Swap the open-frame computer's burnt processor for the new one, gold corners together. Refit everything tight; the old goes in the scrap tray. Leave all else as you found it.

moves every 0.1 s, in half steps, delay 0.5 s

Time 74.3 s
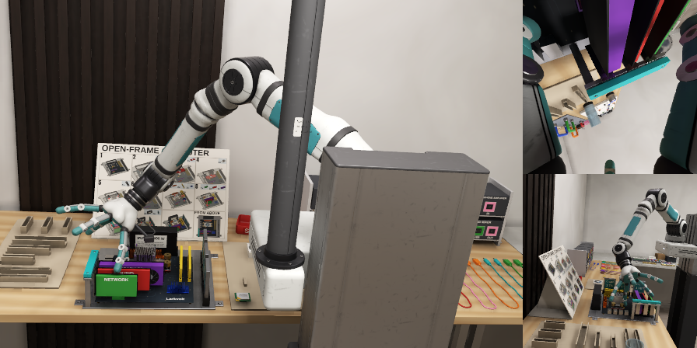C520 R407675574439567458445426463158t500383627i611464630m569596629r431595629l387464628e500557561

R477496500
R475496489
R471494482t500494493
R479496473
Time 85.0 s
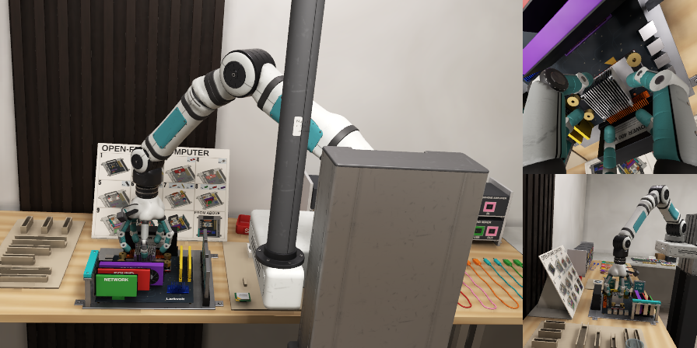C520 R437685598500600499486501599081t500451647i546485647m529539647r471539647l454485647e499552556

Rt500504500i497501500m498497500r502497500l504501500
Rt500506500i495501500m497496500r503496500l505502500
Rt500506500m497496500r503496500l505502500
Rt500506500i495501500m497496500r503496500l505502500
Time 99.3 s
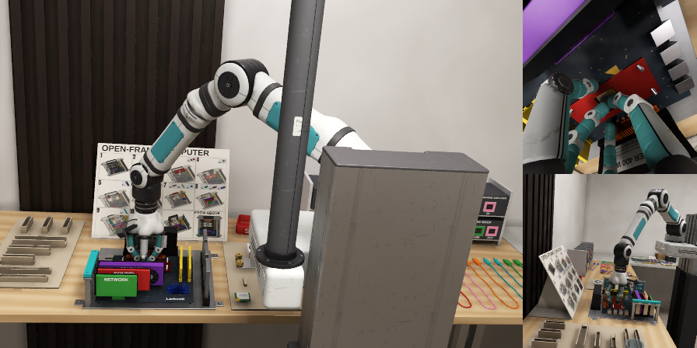C520 R437695597500600500486500599067t500461647i508497647m525535647r475535647l492498647e496558557

hold
Rt500511500m496494500r504494500
Rm496494500r504495500
Rt500507500m496493500r505493499
Rt500509499m496492499r505491498
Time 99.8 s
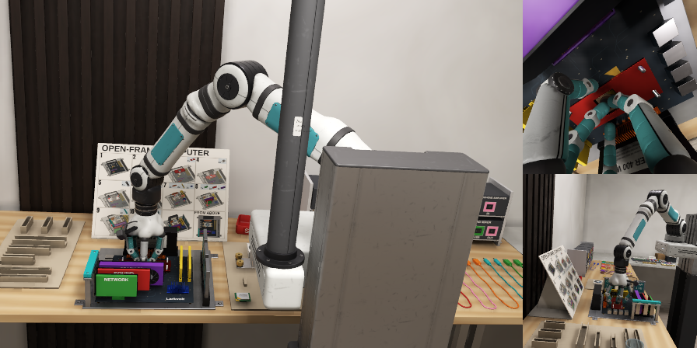C520 R437696597500600500486500599067t500461647i508497647m525535647r475535647l492498647e496559557

Rt500511497m495490497r505489496
Rt500513495m495489496r504488496
Rt500515493m496488496
Rt500514492r502487496
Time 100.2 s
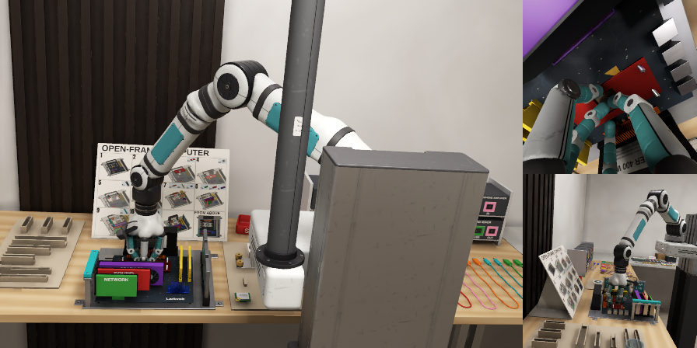C520 R437695597500600500486500599053t500471647i508497647m521531648r479530648l492498647e496559557

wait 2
R503496498
R503492498
R502488499
R502484499
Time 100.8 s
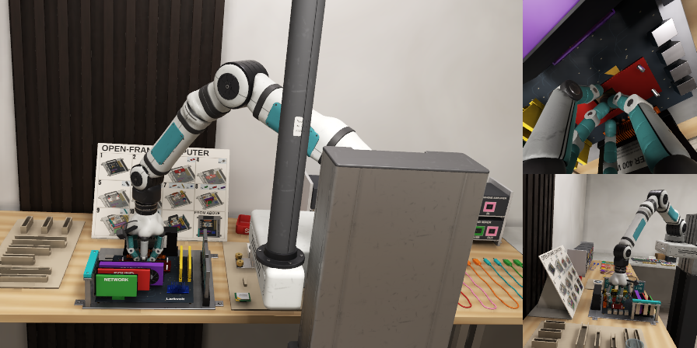C520 R437695597500600500486500599052t500471648i508497647m521530648r480530648l492498647e496559558

R502484499
R502486499
R502488499
R502486499
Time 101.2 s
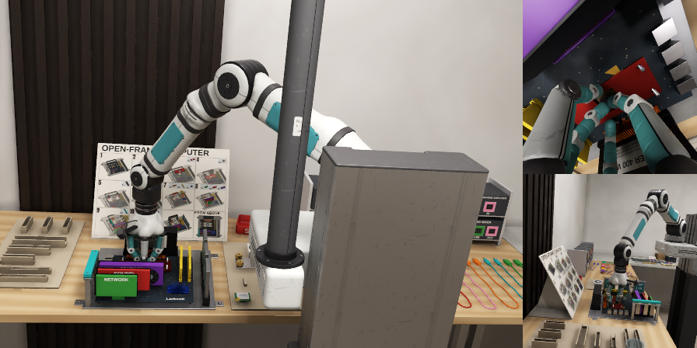C520 R437695597500600500486500599052t500471647i508497647m521530648r479530648l492498647e496558557

R502486499
R502482499
R502476499
R502472499
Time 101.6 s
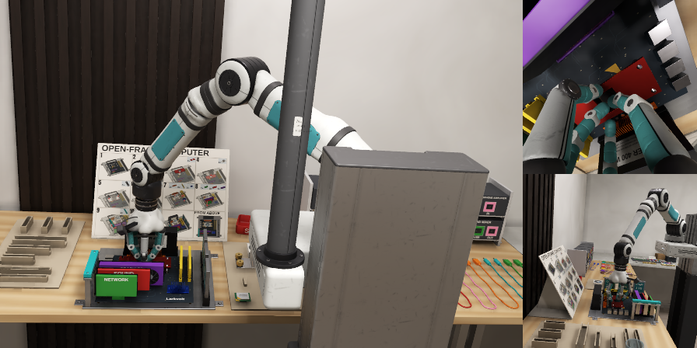C520 R437692597500600500486500599052t500471648i508497647m521530648r479530648l492498647e497557557

R503480498
hold
hold
hold
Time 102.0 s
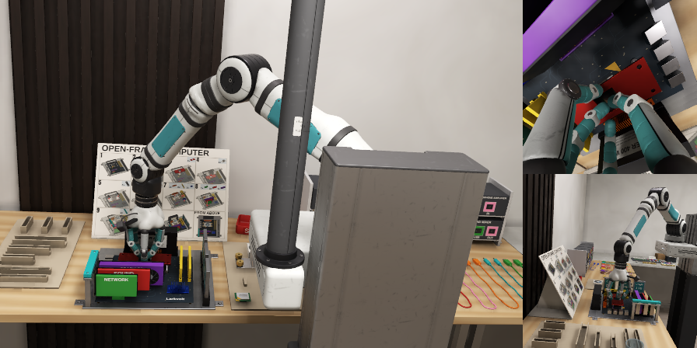C520 R437689597500600500486500599052t500471648i508497647m521530648r479530648l492498647e498554556

R502454499
R508412498
R533406497
R560428495
R583456495
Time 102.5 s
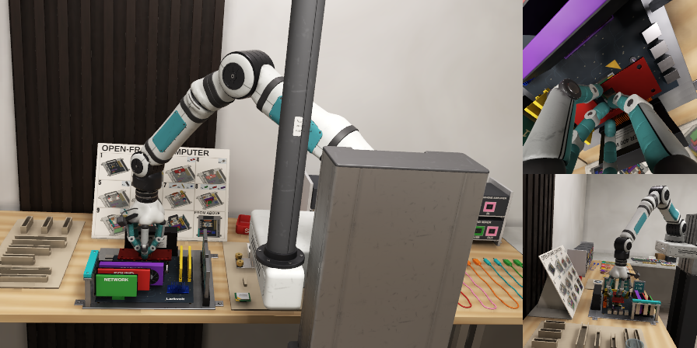C520 R437686597500600500486500599052t500471648i508497647m521530648r479530648l492498647e499553556

R596482494
R603496493
R603498493
R603498493
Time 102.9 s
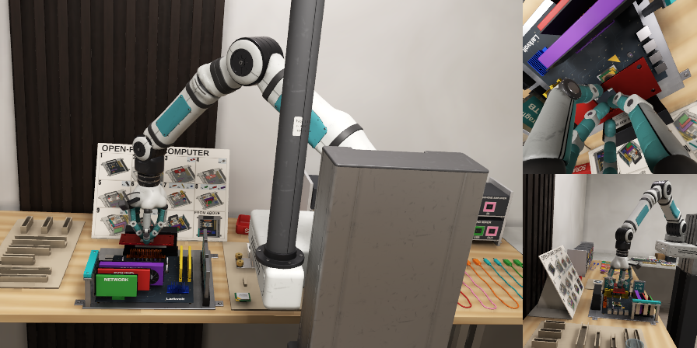C520 R440673597500600501486499599052t500471648i508497647m521530648r479530648l492498647e504543553

R603498493
R604498495
R604498495
R603498493
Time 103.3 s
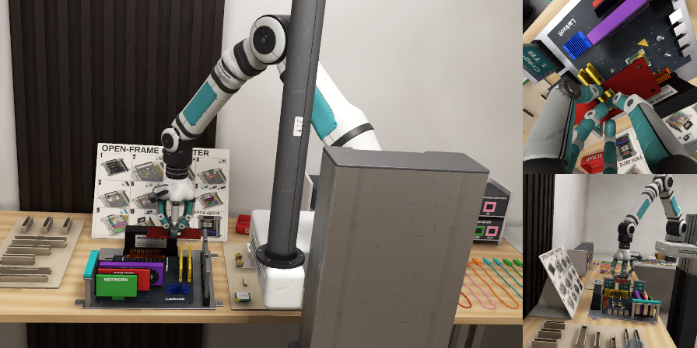C520 R462668596500600500486499599052t500471648i508497647m521530648r479530648l492498647e518529551

R604498492
R603498493499498498500
R599504495
R588528495
